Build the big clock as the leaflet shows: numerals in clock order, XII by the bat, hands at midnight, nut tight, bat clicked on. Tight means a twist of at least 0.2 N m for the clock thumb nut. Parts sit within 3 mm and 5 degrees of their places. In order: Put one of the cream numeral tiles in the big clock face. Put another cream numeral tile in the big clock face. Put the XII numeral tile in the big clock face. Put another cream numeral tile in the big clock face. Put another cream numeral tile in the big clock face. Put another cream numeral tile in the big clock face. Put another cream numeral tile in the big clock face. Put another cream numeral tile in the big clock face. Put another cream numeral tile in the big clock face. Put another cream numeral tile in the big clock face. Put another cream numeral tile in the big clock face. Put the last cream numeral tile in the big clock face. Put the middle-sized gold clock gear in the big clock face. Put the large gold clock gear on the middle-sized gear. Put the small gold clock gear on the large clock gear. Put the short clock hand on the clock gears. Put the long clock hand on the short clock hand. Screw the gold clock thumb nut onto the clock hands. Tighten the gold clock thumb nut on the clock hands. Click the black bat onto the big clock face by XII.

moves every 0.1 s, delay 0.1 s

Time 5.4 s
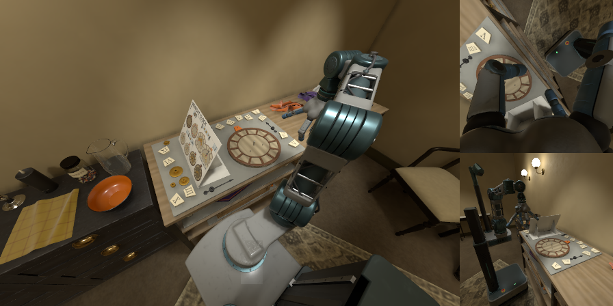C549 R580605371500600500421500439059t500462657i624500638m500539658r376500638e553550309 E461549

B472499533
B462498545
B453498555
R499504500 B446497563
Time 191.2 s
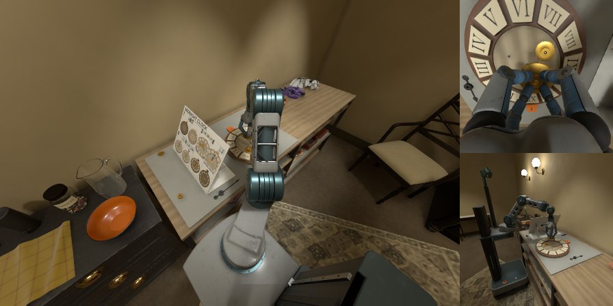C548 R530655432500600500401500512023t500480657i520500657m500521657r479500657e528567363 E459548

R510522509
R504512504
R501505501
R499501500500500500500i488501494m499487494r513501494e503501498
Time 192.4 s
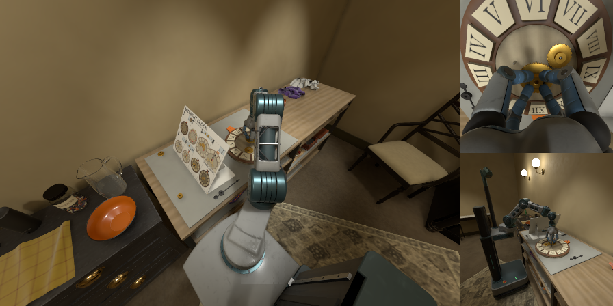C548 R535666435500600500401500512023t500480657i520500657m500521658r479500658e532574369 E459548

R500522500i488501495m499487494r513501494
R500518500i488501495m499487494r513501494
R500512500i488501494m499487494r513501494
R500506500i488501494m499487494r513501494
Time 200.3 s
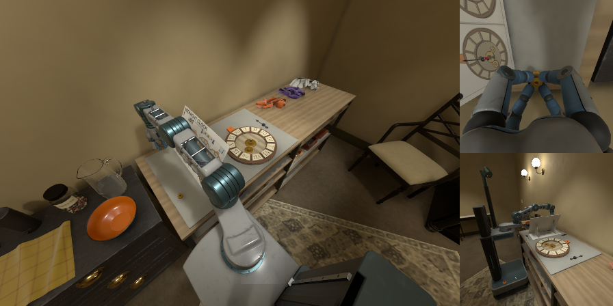C548 R398663417497600504401496514019t500481656i519500656m500519657r481500656e449595363 E459548

R543450506503500503500
R542450505504500503500
R543450505504500503500
R542451505504500503500
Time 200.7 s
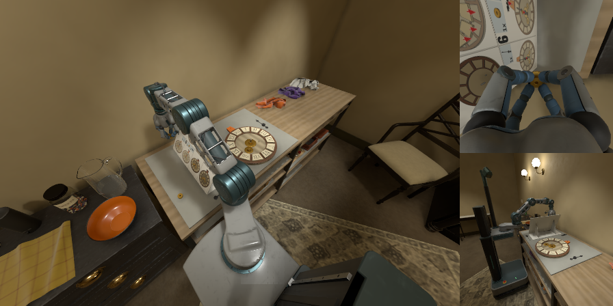C548 R415642419492599510401491514019t500481656i519500656m500519657r481500656e466576360 E459548

R542450506504500503500
R542450505505500503500e537479488
R543450505505500502500
R544451506504500502500
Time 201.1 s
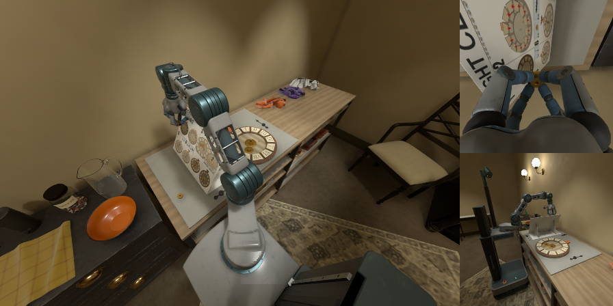C548 R433621422487598517402485513019t500481656i519500656m500519657r481500656e483564354 E459548

R546454507504500501500
R553470508502500499500
R560489509500501497500
R562510511498501496500
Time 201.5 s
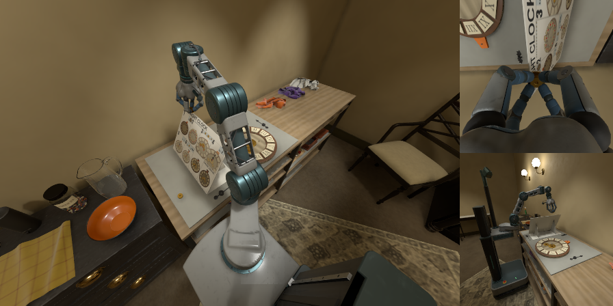C548 R454605425487597521402484513019t500481656i519500656m500519657r481500656e496558350 E459548

R559524510497500496500t500504498i491499496r509499496
R555534509496500496500i491499496r509499496
R553538508495500496500i491499496r509499496
R552540508494500496500i491499496r509499496
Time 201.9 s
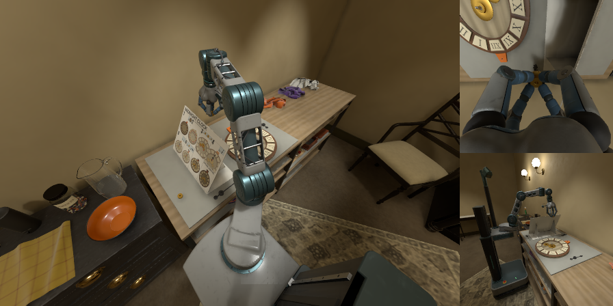C548 R478615428492598517401490513019t500481656i519500656m500519657r481500656e507557350 E459548

R552540508494500497500i491498496r509498496
R553540508494501497500i491498496r509498496
R553539508495501498500i491498496r509498496
R552539508495500498500i491498496r509498496
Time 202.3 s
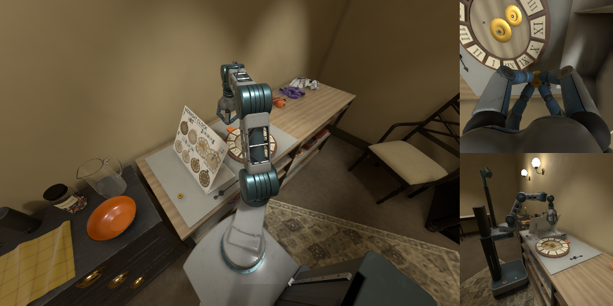C548 R500632431497600508401495514019t500481656i519500656m500519657r481500656e515560355 E459548

R552539508496500499500i491498496r509498496
R552539508i491498496r509498496e526515516
R552539508499500500500i491498496r509498496e528516513
R553539507i491498496r509498496
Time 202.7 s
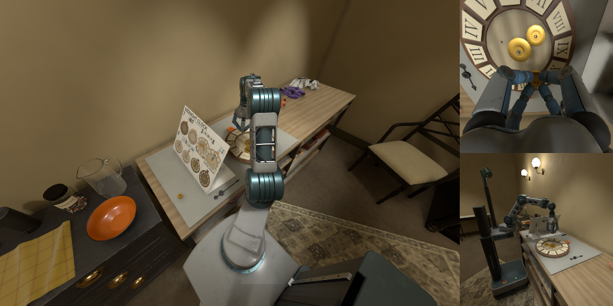C548 R522648434497600503401497514019t500481656i519500656m500519657r481500656e525566362 E459548

R551539508i491498496r509498496
R546535507i491498496r509498496
R540530506i491498495r509498496
R528525504i491498495r509498496
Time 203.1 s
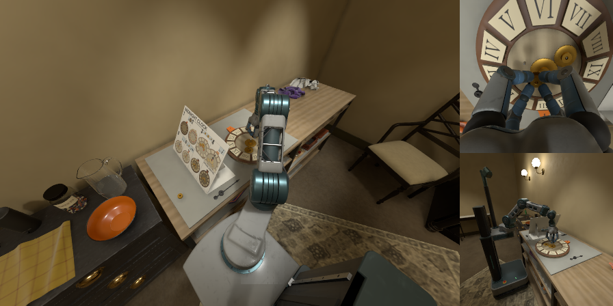C548 R542663437497600502401497514019t500481656i519500656m500519657r481500656e536574368 E459548

R517520503i491498496r509498496
R507512501500500499500i491498496r509498496
Ri491498496r509498496
Ri491498496r509498496
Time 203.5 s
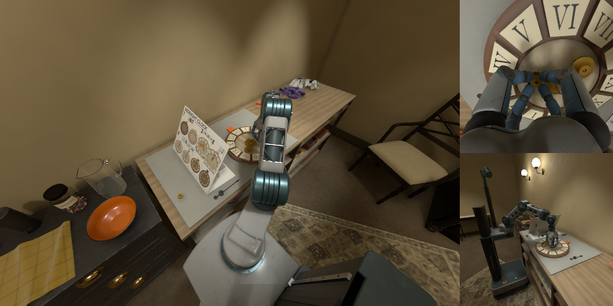C548 R549670438497600502401497514019t500481656i519500656m500519657r481500656e540579370 E459548

Ri491498496r509498496
Ri491498496r509498496
R500501500i491498496r509498496
R499502500i491498496r509498496
R499504500i491498496r509497496
R499507500i491497496r509497496
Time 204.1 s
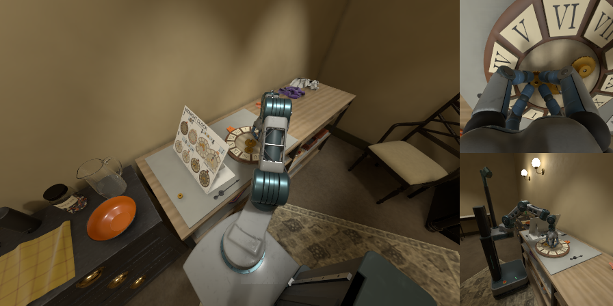C548 R549670438498600502401498514019t500481656i519500656m500519657r481500656e540579370 E459548

R500510500i491497496r509497496
R500512500i491497496r509497496
R500511500i491497496r509497496
R500509500i491497496r509497496
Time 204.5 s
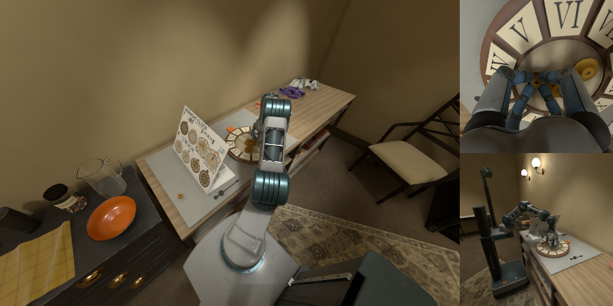C548 R549673438498600502401498514019t500481656i519500656m500519657r481500656e540580371 E459548

R500505500i491497496r509497496
Ri491497496r509497496
Ri491497496r509497496
Rt500505498i491497496r509497496
Ri491497496m500491496r509497496
Rt500504499i493498497m500493497r507498497
